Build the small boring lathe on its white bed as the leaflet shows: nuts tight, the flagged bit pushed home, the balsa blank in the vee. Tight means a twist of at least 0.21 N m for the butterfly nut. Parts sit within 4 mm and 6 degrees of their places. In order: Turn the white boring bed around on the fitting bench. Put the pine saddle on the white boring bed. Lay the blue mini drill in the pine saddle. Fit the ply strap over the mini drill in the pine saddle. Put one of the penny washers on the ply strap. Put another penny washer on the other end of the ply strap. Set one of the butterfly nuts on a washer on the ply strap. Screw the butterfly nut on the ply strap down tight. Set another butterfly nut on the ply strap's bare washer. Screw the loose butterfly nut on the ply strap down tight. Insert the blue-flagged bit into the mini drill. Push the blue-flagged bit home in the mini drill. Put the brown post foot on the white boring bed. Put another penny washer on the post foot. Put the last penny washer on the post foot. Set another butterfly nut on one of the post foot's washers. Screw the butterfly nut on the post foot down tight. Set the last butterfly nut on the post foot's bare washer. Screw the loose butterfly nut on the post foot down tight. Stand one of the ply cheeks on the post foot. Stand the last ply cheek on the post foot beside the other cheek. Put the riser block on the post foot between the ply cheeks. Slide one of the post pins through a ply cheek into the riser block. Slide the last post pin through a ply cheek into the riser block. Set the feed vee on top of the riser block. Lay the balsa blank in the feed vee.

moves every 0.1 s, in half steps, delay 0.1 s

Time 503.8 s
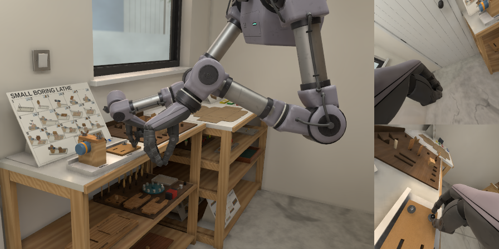C514 R449614596501600503563498577002t509535623i522560625m505544572r489540564l473538558e510541569 L489573439504599484600496502000t514459624i521449625m505450625r489449622l471448609e586551455

Rt507504499i500495498
Rt507502500i500497499m500500497r500500497l500500498
R498498500t506501500i500498499m500500498r500501498l500501498
Rt506500500m500500499r500501500l500501499
Ri500498500m500500501r500500501l500500501
Rt506500501i500499500m500500502r500499502
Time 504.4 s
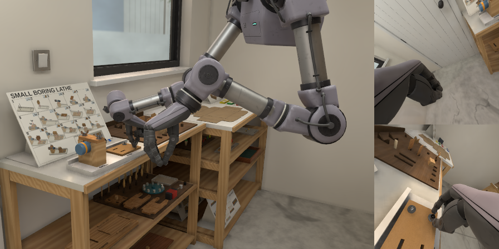C514 R449614596501600502564498577001t509535623i522559625m505544568r488541560l473539555e509541569 L489573439504599484600496502000t514459624i521449625m505450625r489449622l471448609e586551455

Rt506500501m500500502r500499502l500499502
R498498498500504500500t506499501m500500502r500500502
R498498498500514500500m500500502r500500502
R498498498500520500500l500500501
R498498498500524498500
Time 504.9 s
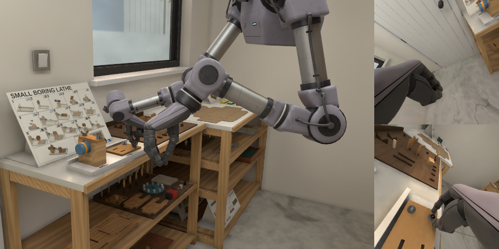C514 R449613596501600503566498575002t508535624i522560626m505543571r489541563l473538557e508540569 L489573439504599484600496502000t514459624i521449625m505450625r489449622l471448609e586551455

R500498498500520498500m500500501r500500501l500500501
R500498498500514500500i500499500
hold
hold
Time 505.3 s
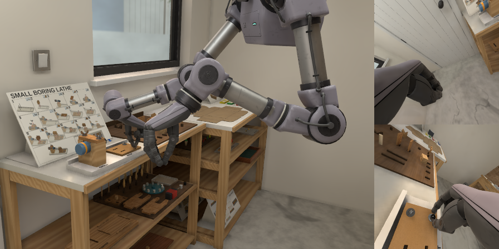C514 R449613596501600503575497566003t508534624i522560626m505543572r489540564l473538558e505538570 L489573439504599484600496502000t514459624i521449625m505450625r489449622l471448609e586551455

hold
R498498500500510500500t507503500i500498499
R498500500500518500500t506501500i500499499
R498498500500520500500
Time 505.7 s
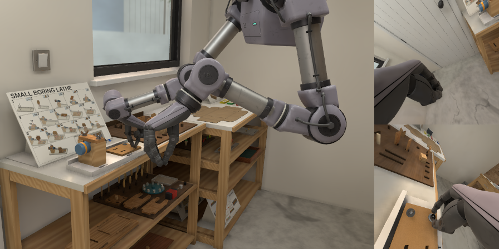C514 R449613596501600502577497564005t508532624i522560626m505543573r489540565l473538558e504537570 L489573439504599484600496502000t514459624i521449625m505450625r489449622l471448609e586551455

R500498500500520500500
R500498500500514500500
Rt509503500i500497499
Rt509504500i500496499m500500499r500500499
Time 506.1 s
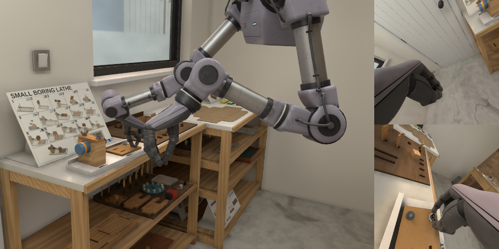C514 R449613596502600502584497555005t506532624i522561626m505543573r489540565l473538558e501535571 L489573439504599484600496502000t514459624i521449625m505450625r489449622l471448609e586551455

Rt509505500m500500498r500500498l500500499
Ri500495499l500500498
Ri500496499m500500498r500500498
Rt509504500i500497499
Rt508503500
R498498502500486500500i500498500m500500501r500500501l500500501
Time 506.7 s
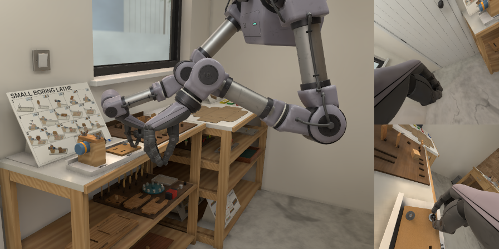C514 R449613596502600502584497555005t506532624i522560626m505544570r489540562l473538556e501535571 L489573439504599484600496502000t514459624i521449625m505450625r489449622l471448609e586551455

R498498502500466500500t507501500i500500499m500500503r500500503l500500502
R500492502500448500500t507499500i500501500m500500504r500500504l500500503
R500482502500438500500t507499500
R502468502500450500500t507499500i500501500
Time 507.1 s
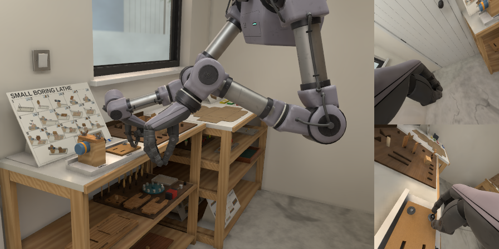C514 R449612596501600502565498576007t511531624i522561625m505543573r489540565l473538559e507539570 L489572439504599484600496502000t514459624i521449625m505450625r489449622l471448609e586551455

R502458502500472500500t506501500
R500468500t502500500
R500488500502498500500t499500500
hold
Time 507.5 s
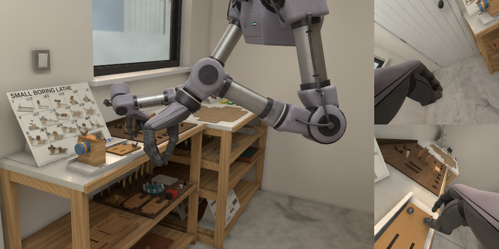C514 R449606596501600502550498587007t517531624i522562625m505544574r489540566l473538559e516545568 L489573439504599484600496502000t514459624i521449625m505450625r489449622l471448609e586551455

R502502500500500500500
R500500500
hold
R505498516500496500500t500503499i500497499
R516496535498490500500t499500500i500500501
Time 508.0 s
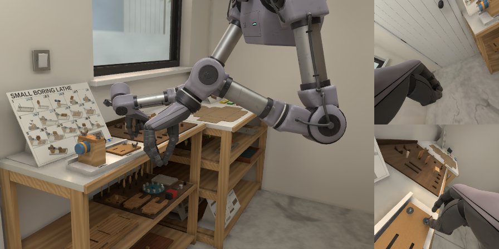C514 R449605596501600503549497587007t515531624i522562625m505544574r489540566l473538559e516545568 L489572439504599484600496502000t514459624i521449625m505450625r489449622l471448609e586551455

R528494558496484500500t500502500i500498500
R533490576496480500500t501506499i500495499m500500498r500500498l500500499
R538490586496478500500t500500501i500501500m500500501r500499500l500500501
R540488592496476500500m500500501r500500501
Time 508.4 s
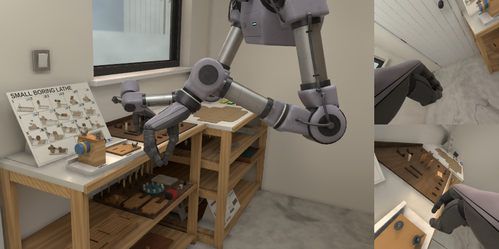C514 R455604609501600500538500592001t515535624i521558625m505544573r489540565l473538559e524549575 L489572439504599484600496502000t514459624i521449625m505450625r489449622l471448609e586551455

R542488589496476500500r500500501l500500501
R540488592496476500500t500498500i500501500
R538490586496478500500
R535490584496478500500
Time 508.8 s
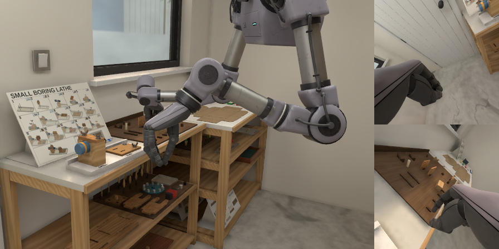C514 R464602628501600497521503598006t515532625i522562626m505544574r489540566l473538560e538552591 L489572439504599484600496502000t514459624i521449625m505450625r489449622l471448609e586551455

R530490566496482500500
R523490553496486500500
R514494531498492500500
R505498514
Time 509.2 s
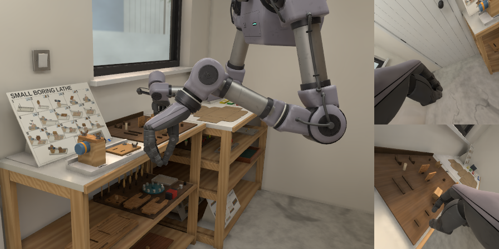C514 R469600641501600494509506599007t515531625i522562625m505544574r489540566l473538560e548550607 L489573439504599484600496502000t514459624i521449625m505450625r489449622l471448609e586551455

hold
hold
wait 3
R500502502
hold
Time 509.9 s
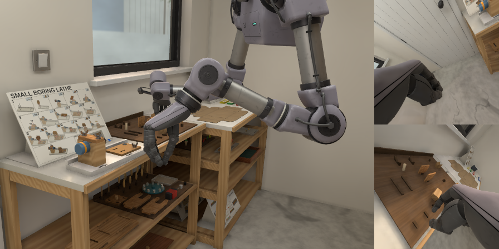C514 R470600642501600494509505599007t515531625i522562625m505544574r489540566l473538560e549550609 L489573439504599484600496502000t514459624i521449625m505450625r489449622l471448609e586551455

hold
hold
B500498500
B500490500
B500478500
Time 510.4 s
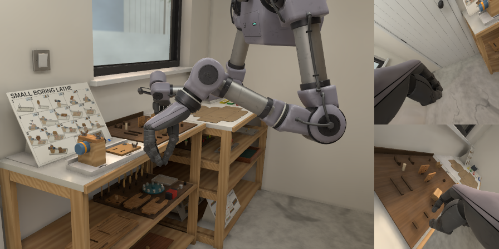C514 R470600643501600494509506599007t515531625i522562625m505544574r489540566l473538560e549550609 L489572439504599484600496502000t514459624i521449625m505450625r489449622l471448609e586551456

R500498504 B500465501
B500454501
B500445501
B501438500
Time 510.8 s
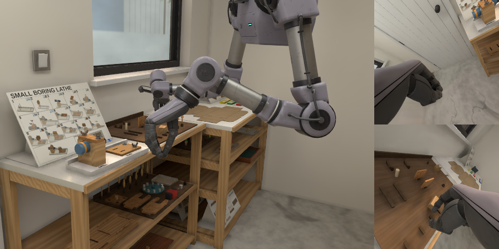C514 R469600655501600495509505599007t515531625i522562625m505544574r489540566l473538560e548550622 L488572452504599484600496502000t514459624i521449625m505450625r489449622l471448609e585551468

B501434500
B500433500
B500435501
B500441501
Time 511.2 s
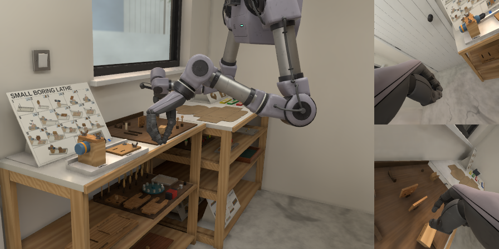C514 R466600686501600495509505599007t515531625i522562625m505544574r489540566l473538560e546550649 L486573482504599484600496502000t514459624i521449625m505450625r489449622l471448609e583551495

B501449501
B501457500
B500469500
B500481500
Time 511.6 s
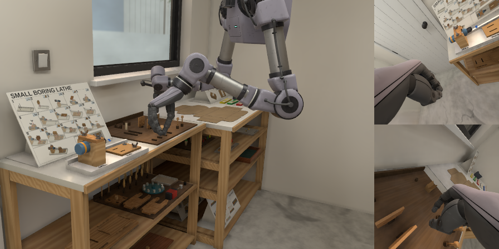C514 R464600706501600494509505599007t515531625i522562625m505544574r489540566l473538560e543550672 L484573503504599484600496502000t514459624i521449625m505450625r489449622l471448609e581551518

hold
hold
hold
hold
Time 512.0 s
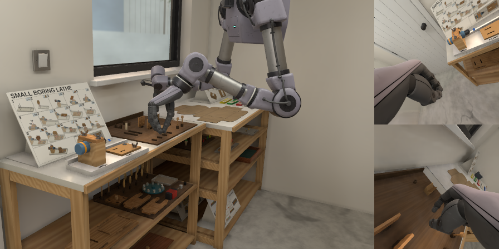C514 R464600709501600494509506599007t515531625i522562625m505544574r489540566l473538560e543550676 L484572505504599484600496502000t514459624i521449625m505450625r489449622l471448609e581551523

hold
hold
R509506521500492500500
R519512545500482500500
R531520570500474500500
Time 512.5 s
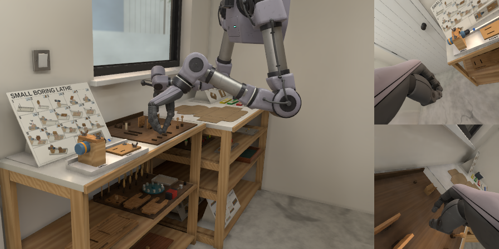C514 R464600710501600494507506600007t515531625i522562625m505544574r489540566l473538560e544549678 L484572505504599484600496502000t514459624i521449625m505450625r489449622l471448609e581551523

R536524586500466502500
R540528596502462502500
R542528597502462500500
R542528595500462500500
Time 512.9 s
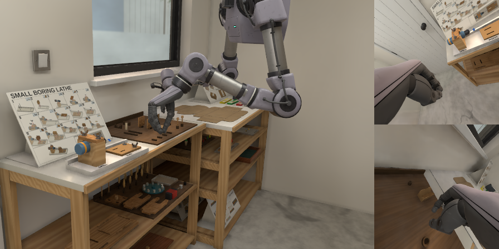C514 R471605727502600496484505599007t515531625i522562625m505544574r489540566l473538560e555541694 L484573506504599484600496502000t514459624i521449625m505450625r489449622l471448609e581551522

R540526596500462502500
R538524590500466502500
R533522578500470502500
R526516558500478502500
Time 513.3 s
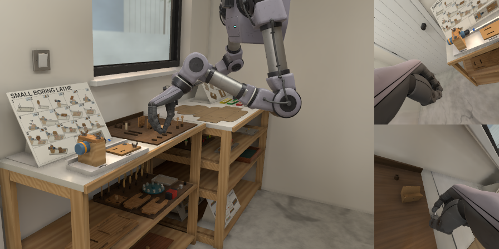C514 R480611747504600496459505591007t515531625i522562625m505544574r489540566l473538560e562529707 L484573506504599484600496502000t514459624i521449625m505450625r489449622l471448609e581551522

R519512541502484502500
R509506521
hold
R500500500500500500500
